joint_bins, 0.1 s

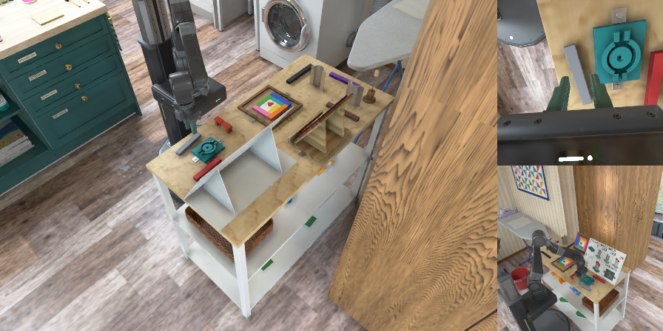R joints 31 24 99 1 57 -117, 375 -262 923, 1 1 -100, 100 -7 1, 31. Torso joints 393. Base. Camera 1271 -834 1949, -45 44 -78, 73 68 -4

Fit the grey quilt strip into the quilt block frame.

131 131 127 128 125 114 71 128 128 128 128
